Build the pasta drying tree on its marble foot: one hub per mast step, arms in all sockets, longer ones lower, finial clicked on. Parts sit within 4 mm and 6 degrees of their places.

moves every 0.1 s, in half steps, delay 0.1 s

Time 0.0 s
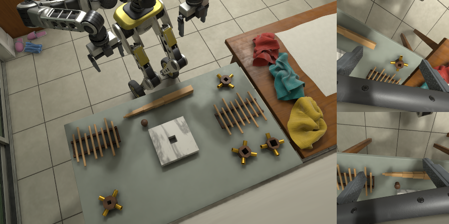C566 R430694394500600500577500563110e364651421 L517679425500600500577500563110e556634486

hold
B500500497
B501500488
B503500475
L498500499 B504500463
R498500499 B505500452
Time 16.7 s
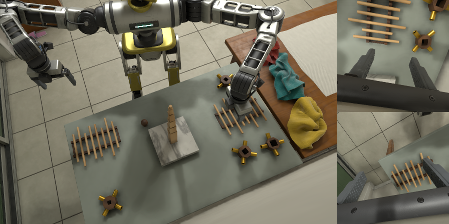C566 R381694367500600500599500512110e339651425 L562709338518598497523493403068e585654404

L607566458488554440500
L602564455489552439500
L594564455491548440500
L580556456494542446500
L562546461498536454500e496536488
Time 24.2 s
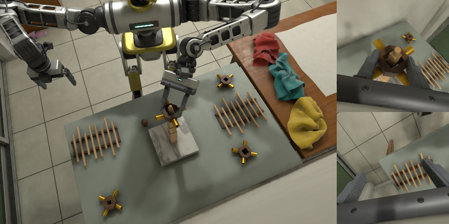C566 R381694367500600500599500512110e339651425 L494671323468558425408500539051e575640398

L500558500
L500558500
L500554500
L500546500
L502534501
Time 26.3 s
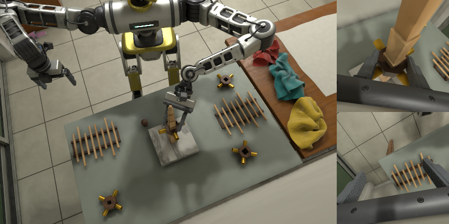C566 R381694367500600500599500512110e339651425 L494704323468558426408500539051e576657392

L500512500
hold
hold
hold
L500500500500500500500
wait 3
L500500500500500500515
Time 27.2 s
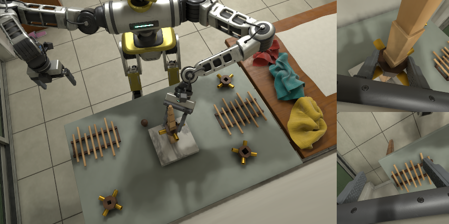C566 R381694367500600500599500512110e339651425 L494706323468558425408500539051e576658392

hold
hold
hold
L502496504
L507486516
L512472526
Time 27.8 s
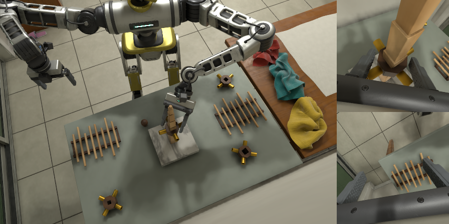C566 R381694367500600500599500512110e339651425 L494706323468558425408500540066e576658392

L516458534
L524456534502500497500
L541464528505496489500
L564476514509486486500
L595490496509470489500
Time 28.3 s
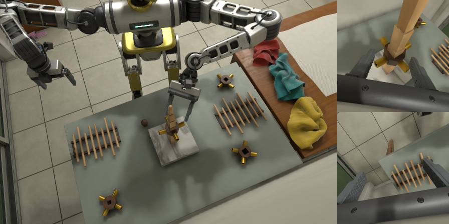C566 R381694367500600500599500512110e339651425 L501696331471560426408503538066e582652401

L616502481508458495500
L624514472506448506500
L623528466506442513500e517516525
L618540463505442518500e510518514
L611552466505444518500e509520508
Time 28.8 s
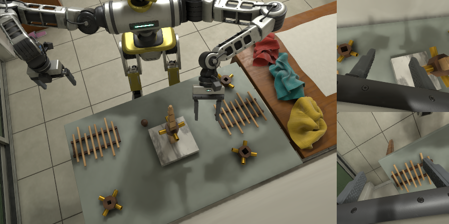C566 R381694367500600500599500512110e339651425 L528697328498566425400502504066e588654410

L605566469505450515500
L596574468504456509500
L587582470505464503500
L577588475507474497500
L565590479506484490500
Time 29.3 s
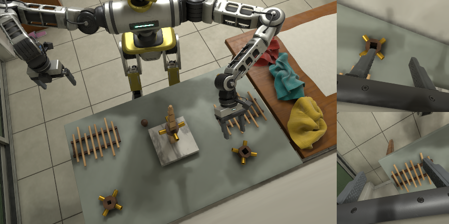C566 R381694367500600500599500512110e339651425 L559717318525571435411490455066e588661409

L549580482504490486500
L530558486502496489500
L514534492502500494500
L505514496500502496500
hold
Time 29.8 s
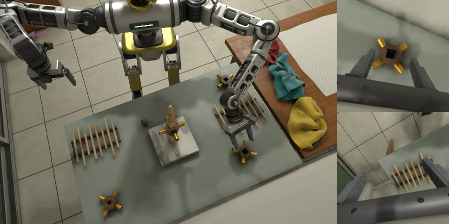C566 R381694367500600500599500512110e339651425 L571735314537571440415499447066e585667403

L498500499500500500500
hold
L499504497
L502518494
L505532489
L509540486e487512480
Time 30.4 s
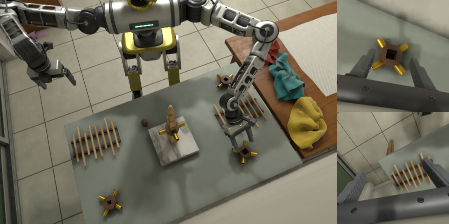C566 R381694367500600500599500512110e339651425 L572737313537571440415500447066e585668402

L510540485
L507534485
L507530488
L505520492
L503514495
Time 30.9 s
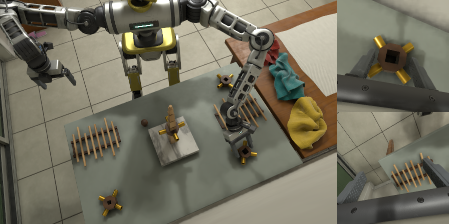C566 R381694367500600500599500512110e339651425 L574747309537571440415500447066e582672397

hold
hold
L500500500500500500460
L502500501500500500460
L502500501500500500460
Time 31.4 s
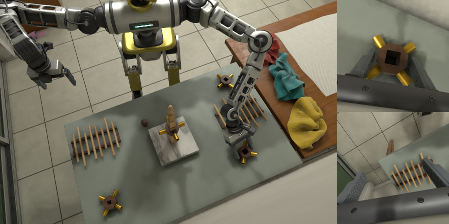C566 R381694367500600500599500512110e339651425 L574749308537571440415500447066e581673397

L500500500500500500490
L500500500500500500490
L500500500500500500490
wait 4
L500482500
L500462500
L496446500500504500500
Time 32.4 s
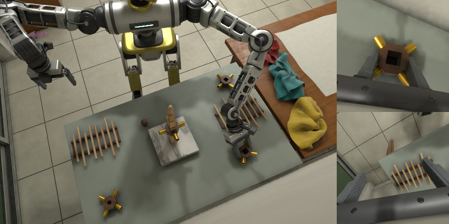C566 R381694367500600500599500512110e339651425 L574748308538571440415500447051e581673397

L487438501498506499500
L470420502496514500500
L455406507496522500500
L444398510496524500500e515458528
L435398509496524502500e509456523
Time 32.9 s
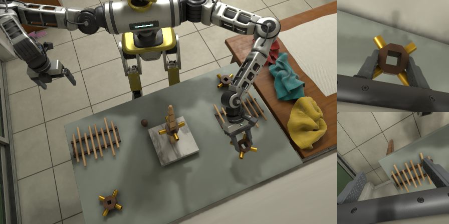C566 R381694367500600500599500512110e339651425 L568728309531569435410499456051e585664403

L431400511497522505500
L430400513498518506500
L430400513500516507500
L428402513500514507500
L428404513500510507500
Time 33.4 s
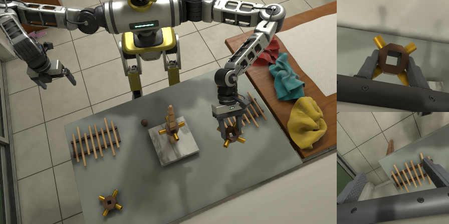C566 R381694367500600500599500512110e339651425 L548697313513569428403494476051e587654407

L428404513502508508500e477450488
L425406514503506507500
L424406516503504507500
L421410516503500507500
L419412515502496504500
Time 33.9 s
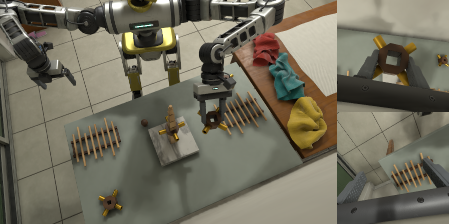C566 R381694367500600500599500512110e339651425 L527671317504571429403487481051e580641404

L418416514503494499500
L417420516504490498500e423434473
L414432517503484492500e407430475
L414448517501482487500e397438473
L432478514501482484500e410458478
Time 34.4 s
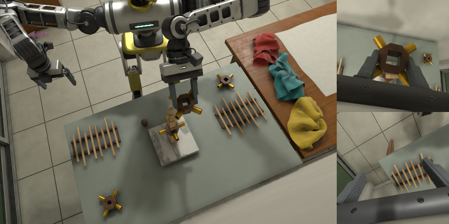C566 R381694367500600500599500512110e339651425 L504650321514572432405492471051e560624395

L455506507500486486500
L479532503498492492500
L494548501499498497500
L501556498
L501556498
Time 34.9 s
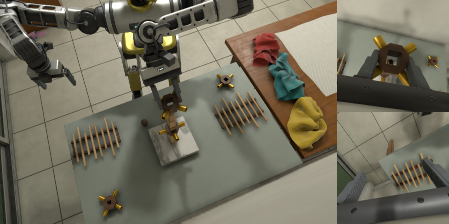C566 R381694367500600500599500512110e339651425 L495656323526570434407500463051e546620390

L500556500
L500554500e502512489
L500554500e499512490
L499554502
L500548500
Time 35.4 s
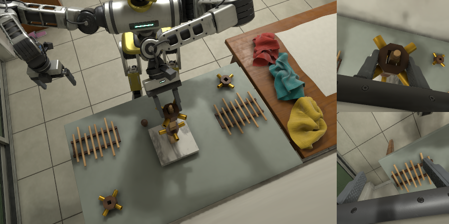C566 R381694367500600500599500512110e339651425 L495672323526570434407500463051e547624387

L500538500
L499522502
hold
hold
L500504500
L500510500501498498500
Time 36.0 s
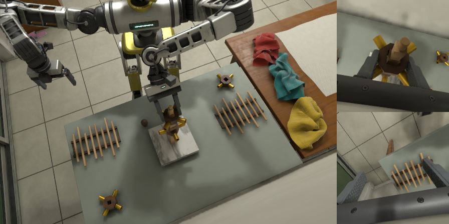C566 R381694367500600500599500512110e339651425 L495679323526571434407500463051e547627385

L500514500
L500514500
L502518501
L502522501
L500526500
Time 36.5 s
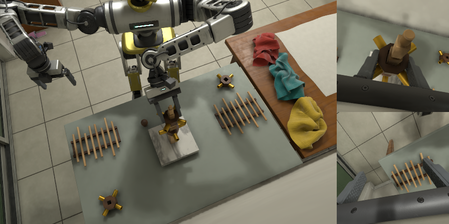C566 R381694367500600500599500512110e339651425 L495682323527571435407500462051e547629383

L500532500
L500534500
L500530500
L499526502e498506496
L499522502e497502498
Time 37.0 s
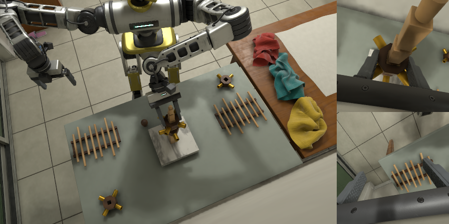C566 R381694367500600500599500512110e339651425 L495691323527571435407500462051e546632381

L500514500
L500510500
L500506500
hold
hold
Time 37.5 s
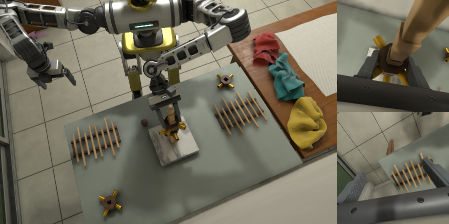C566 R381694367500600500599500512110e339651425 L495694323527571434407500462051e546633380

L500502500500500500515
hold
hold
hold
L499498502
L495484511
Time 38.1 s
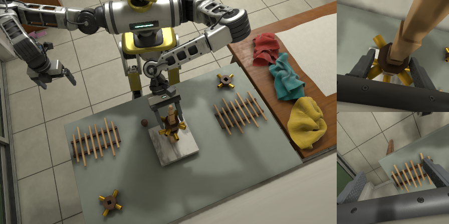C566 R381694367500600500599500512110e339651425 L495695323527571434407500462066e546633380

L492466521
L489452529
L490448534499498502500
L500458545490488505500
L517476556480474509503
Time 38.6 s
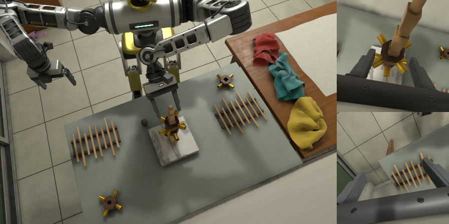C566 R381694367500600500599500512110e339651425 L493684330527570434408499461066e546628383

L540498563477458514500
L561518569477444521500e506490509
L577538572481434526500e512494510
L589552573489428529500e522496514
L597562568501426529500e542512512
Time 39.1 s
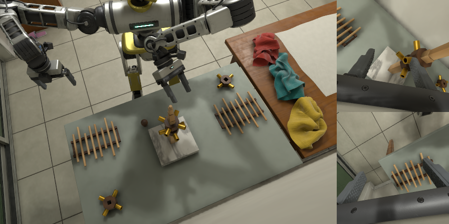C566 R381694367500600500599500512110e339651425 L508688349547564439439473426069e548624387

L597568564509426527500e563530509
L595572563516426527500e571544514
L589570561520426524500
L584568558523428519500
L581566556526428514500
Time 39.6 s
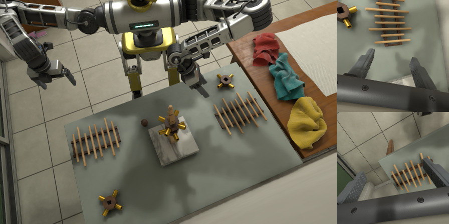C566 R381694367500600500599500512110e339651425 L531704365557580479501474403069e564633392

L574562556526428512500
L569556555526428507500
L563552554526428504500
L557550555523426501500
L550546555522426495500
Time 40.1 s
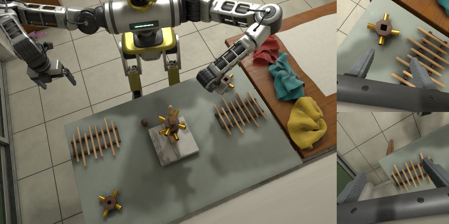C566 R381694367500600500599500512110e339651425 L552722382539582541571501430069e581648401

L544544554521428492500
L533540552517432492500
L524534548511440490500
L514526537506456490500e522530540
L507520526504474493500e515528528
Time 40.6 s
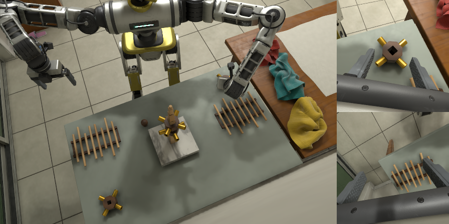C566 R381694367500600500599500512110e339651425 L562733396508572569599502487069e589659411

L504512512501488498500e508516517
Le503504507
hold
hold
L500514504500502500500
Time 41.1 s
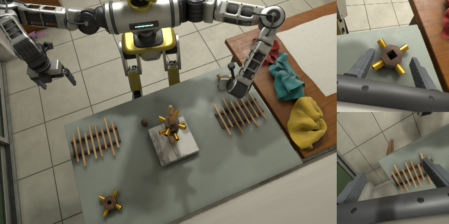C566 R381694367500600500599500512110e339652424 L563736399503571571600500495069e591663416

L501530510
L503538514500502500500
L503540518e504526505
L501538517
L502532515
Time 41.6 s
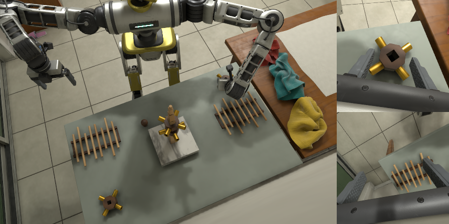C566 R381694367500600500599500512110e339651424 L563743401504571571600500494069e592666416

L501524510
L500518507
Le499510502
hold
L502500501
